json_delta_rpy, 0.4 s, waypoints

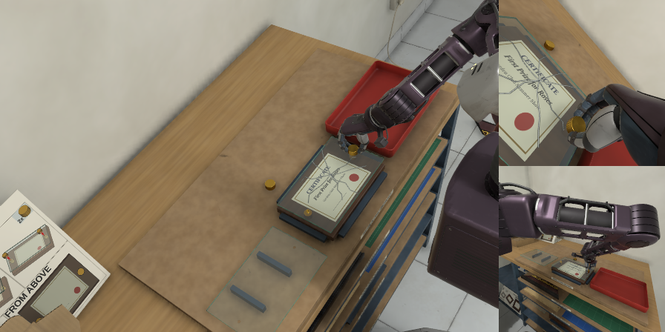R 433 -255 72, 0 -1 -100, 99 14 0, 20, tips 12 23 105, 20 56 105, 5 56 105, -8 36 49, -18 34 44. Base. Camera 11 494 1089, 47 -43 -77, -79 -59 -15

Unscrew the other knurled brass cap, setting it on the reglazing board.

{"arm": {"position": {"x": 0.5, "y": -0.1, "z": 0.9}, "rotation": {"roll": 0.8, "pitch": -0.4, "yaw": 3.2}, "grip": 0.06, "thumb": {"thumb_x": 0.2, "thumb_y": 4.3, "thumb_z": -0.9}, "index": {"index_x": -1.1, "index_y": -2.4, "index_z": -1.0}, "middle": {"middle_x": 0.0, "middle_y": -1.6, "middle_z": -0.9}, "ring": {"ring_x": 0.0, "ring_y": 0.2, "ring_z": -0.3}, "little": {"little_x": -0.1, "little_y": 0.0, "little_z": 0.5}}, "base": {"forward": -0.1, "left": 0.1, "turn_left": 0.0}}
